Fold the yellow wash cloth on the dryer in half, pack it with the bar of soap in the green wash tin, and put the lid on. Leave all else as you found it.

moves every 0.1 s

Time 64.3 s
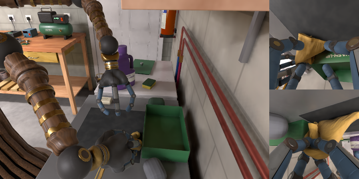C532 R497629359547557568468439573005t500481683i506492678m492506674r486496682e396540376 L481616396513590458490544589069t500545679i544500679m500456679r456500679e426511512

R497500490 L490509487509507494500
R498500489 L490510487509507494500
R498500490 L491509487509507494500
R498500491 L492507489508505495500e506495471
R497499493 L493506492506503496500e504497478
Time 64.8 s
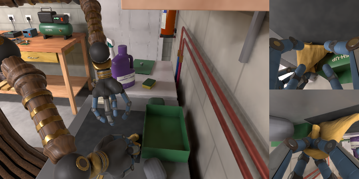C532 R497630354546557568468439573005t500481683i506492678m492506674r486496682e396541372 L477622391517594470505529596069t500545679i544500679m500456679r456500679e430506498

R497498495 L496502495503502497500e502501488
R498498497 Le501502494
hold
hold
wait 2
L498500500
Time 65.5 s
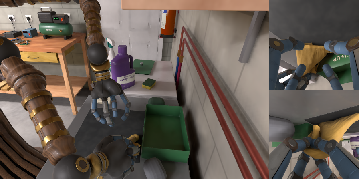C532 R497630354546557568468439573005t500481683i506492678m492506674r486496682e396541371 L477622390519594472506528596069t500545679i544500679m500456679r456500679e430505496

hold
L498500500
hold
hold
hold
L500501499498501498500t500495500i495500500m500506500r506500500
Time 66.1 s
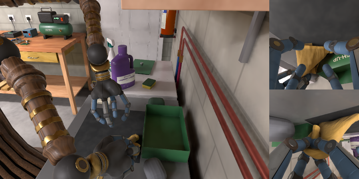C532 R497630354546557568468439573005t500481683i506492678m492506674r486496682e396541371 L477623390519594471507528596069t500545679i544500679m500456679r456500679e430505496

L502504500495503496500
L503507501493505494500t500495500i495500500
L504508501491506493500t500498499i495500498m500505498r505500498
L504509500490506492500t500491497i486500495m500514495r514500495e496519517
L505509501490507492500t500498500i497500499m500504499r504500499
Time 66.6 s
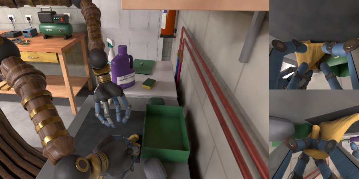C532 R497630354546557568468439573005t500481683i506492678m492506674r486496682e396541371 L480627390526586456520540589047t500535677i533500676m500468676r468500676e428512504

L505509500490507492500t500494498i491500497m500509497r509500497
L505509501490507492500t500503502i506500503m500493503r493500503
L505509501490508492500
L505510501490508493500t500504502
L505510501490508493500
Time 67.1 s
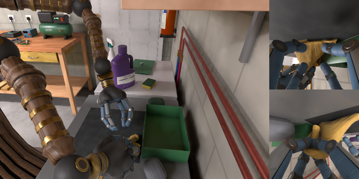C532 R497630354546557568468439573005t500481683i506492678m492506674r486496682e396541371 L484632390529572437539551576054t500537679i537500679m500463679r463500679e425523513

L505510500490508493500
L504511498492507494500r499500500
L504512495494505496500
L503513491
L502512488
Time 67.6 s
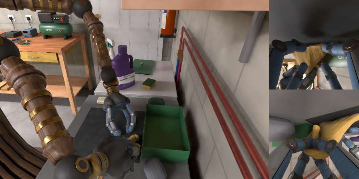C532 R497630354546557568468439573005t500481683i506492678m492506674r486496682e396541371 L487639387528562427550556566055t500538679i537500679m500463679r462500679e427524506

L502508486
L503502484
L503499483
L504498483
L503498483
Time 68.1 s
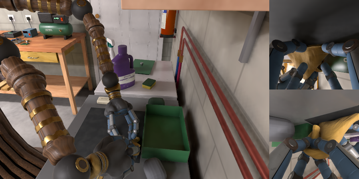C532 R497630354546557568468439573005t500481683i506492678m492506674r486496682e396541371 L490641379528562427550556566055t500538679i537500679m500463679r462500679e429525496

L503499486
L501499492
hold
hold
hold
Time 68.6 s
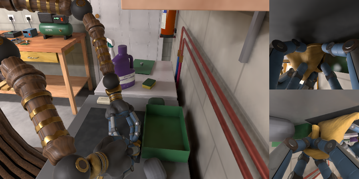C532 R497630354546557568468439573005t500481683i506492678m492506674r486496682e396541371 L492640376528562427550556566055t500538679i537500679m500463679r462500679e430525492

hold
hold
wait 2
L496499500
hold
hold
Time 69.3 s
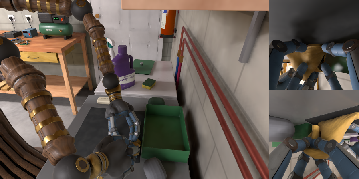C532 R497630354546557568468439573005t500481683i506492678m492506674r486496682e396541371 L491641376528562427550556566055t500538679i537500679m500463679r462500679e430525493

hold
L495496506
L492492514500500499500
L490488521
L488487524t500502500i503500500m500497500r498500500
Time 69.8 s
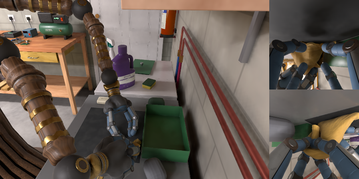C532 R497630354546557568468439573005t500481683i506492678m492506674r486496682e396541371 L489637383529562427550555566055t500538679i537500679m500463679r462500679e428526502

R498498499 L488486524501499501500t500507500i508500500m500492500r493500500
R497499500 L487487521502497502500i507500500
R496501502 L488488515504494504500
R496502505 L488491509507492506500e492512517
R496502507 L489491506508491508500
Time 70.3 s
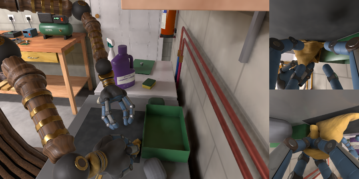C532 R496631356547557568468439573005t500481683i506492678m492506674r486496682e396542373 L484631393531570435539553575070t500545679i544500679m500455679r456500679e421529519

R496503508 L490490506508490508500
R496503508 L491489507508490507500
R496503507 L491490506507490508500
R496503508 L492490506507491508500
R496503508 L492490506507491508500
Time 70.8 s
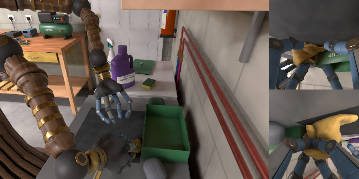C532 R494633360547557568468439573005t500481683i506492678m492506674r486496682e395542377 L480626398530582451516546587070t500545679i545500679m500455679r455500679e422524520

R496503508 L491490507507491509500
R496502507e497507503 L492491507507492509500
R497502506 L493492505506494507500
R497502505t500535477i465507471m507471477r544504466 L495494503505496505500
Rt500523485i478507481m507483486r531504476 L497496501
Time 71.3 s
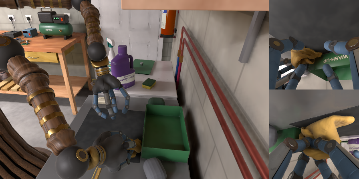C532 R493635364547557568468439573005t500481683i506492678m492506674r486496682e394544380 L476623401524590463500538593070t500545679i545500679m500455679r455500679e424516516

Rt500504493i507507498m507507499r502504494 L499498500501499501500
Rt500488496i524504503m507524504r483504497
Rt500484498i526504502m507527506r480503498
Rt500483500i526506502m505526506r478500500
Rt500493500i519506500m502510502r490500500
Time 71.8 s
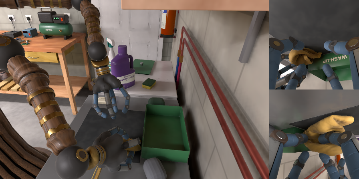C532 R493635364547557568468440573049t500466678i532499678m500535679r467500678e394544381 L477623401524590464499537593070t500545679i545500679m500455679r455500679e424516515

Rt500499500i514505500m501501500r498500500
Rt500502501i509502501r502500501
Ri505500502
Rt500501500i501499502
Ri499499502
Ri498499501
Ri497498501
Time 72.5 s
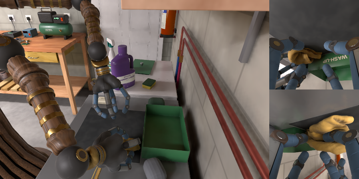C532 R493635364547557568468439573047t500467679i539502679m500533679r467500679e394544380 L477623401524590464499537593070t500545679i545500679m500455679r455500679e424516515

R498499499i496498500
R495498494i496498500
R491497488i496498500
R488496483
R487495481i498499500
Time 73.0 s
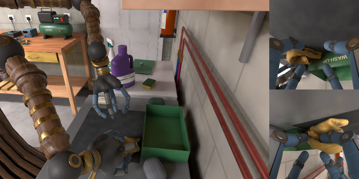C532 R490634358547557567468440573046t500467679i533500680m500533679r467500679e395543380 L477623401524590464499537593070t500545679i545500679m500455679r455500679e424516515

R487494480i499500499
R488492480
R490487477
R492482474e506490480
R493478472e508482476
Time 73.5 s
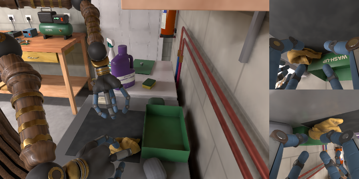C532 R485627346547557567468440573046t500467679i532500679m500533679r467500679e396540375 L477623401524590464499537593070t500545679i545500679m500455679r455500679e424516516

R495476474
R496480478
R496486485
R497493492
R499497498
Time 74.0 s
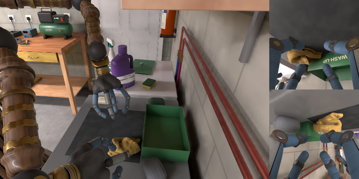C532 R484620337547557567468440573046t500467679i532500679m500533679r467500679e399534369 L477623401524590464499537593070t500545679i545500679m500455679r455500679e424516516

hold
R499499500
hold
hold
hold
L499498499
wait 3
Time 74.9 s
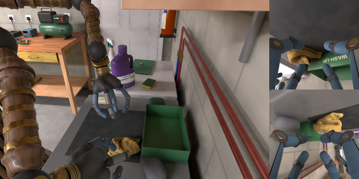C532 R484620337547557568468440573046t500467679i532500679m500533679r467500679e399534369 L477622401524590464499537593070t500545679i545500679m500455679r455500679e424516516

R498499502499499501500t500496500i505500500m500504500r495500500 L498499501499500499500
R497500505497497502500 L498499502498499499500
R497500508494495504500 L497500503498498499500
R496500511492494505500 L497499503497498498500
R496500512492493505500 L496499504496499498500
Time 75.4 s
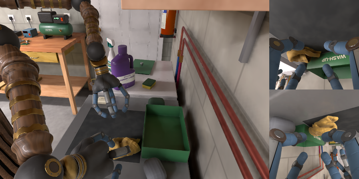C532 R483621342538566565466445576054t500463679i537500679m500537679r463500679e398533373 L476622403527588461498541591070t500545679i545500679m500455679r455500679e423517519

R496501512491493505500 L496500504497499498500
R496502512491492505500 L497500504497498498500
R495501513491492505500 L496500503497498498500
R495501512490492504500 L496499504497498498500
R496501513489492503500 L496499504496498498500
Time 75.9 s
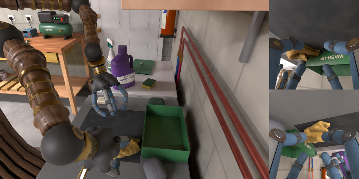C532 R480622348523580556459456580054t500463679i537500679m500537679r462500679e397534381 L475622405531584457496547588070t500545679i545500679m500455679r455500679e420522525

R496501513489492503500 L495500504496499498500
R495501513490491502500 L496500504497499498500
R495502513490491502500 L496500504497498498500
R496502512489491501500 L496500503497498498500
R496501513489491500500 L497499503497499498500
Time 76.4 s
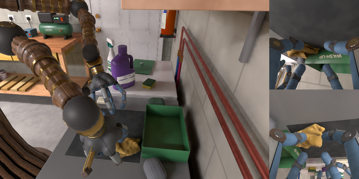C532 R478624355512590541446471579054t500463679i537500679m500537679r462500679e393536392 L474623407535580452496552585070t500545679i545500679m500455679r455500679e415528532

R495501513489491500500 L497499504497498498500
R495501513489491500500 L496500504497498498500
R495501512489491499500 L496499503497499498500e494508507
R496501510492493499500 L497499502498499498500e495507505
R497501506494495500500 L497499501499499498500e497505503
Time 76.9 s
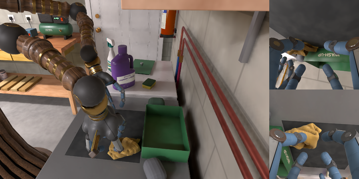C532 R476625361508596525434486574054t500463679i537500679m500537679r462500679e388539404 L473623409539577449495557582070t500545679i545500679m500455679r455500679e411533537

R498501502497497500500 Le499503501
hold
hold
R498498499
R498499500t500497500i503500500m500503500r498500500
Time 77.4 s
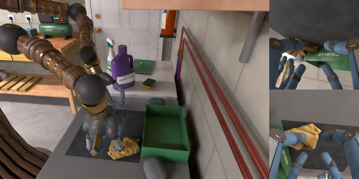C532 R476625361507597524433487573054t500463679i537500679m500537679r462500679e387540406 L473623409540576449495557582070t500545679i545500679m500455679r455500679e410534537

R499501504498500500500t500494500i505500500m500506500r495500500
R501504508495500501500
R502507511494500502500
R502509512493500502500
R501512510494500501500
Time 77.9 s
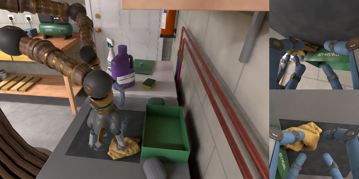C532 R477629367504599514433492574066t500457679i542500679m500543679r458500679e385542409 L473623409540576449495557582070t500545679i545500679m500455679r455500679e410534537

R500514508496500501500
R499515504
R499516501
R498515499
R498513500
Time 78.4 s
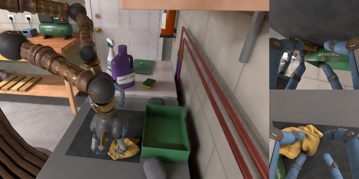C532 R477638368504599512433494574066t500458679i542500679m500543679r458500679e384546408 L473623409540576449495557582070t500545679i545500679m500455679r455500679e410534537

R499507500 L499499500499500500500
R499502500
L498500500500500500500
Rt500502501i498500500m500497500r504500500 L498500499
Rt500504500i495500500m500495500r506500500
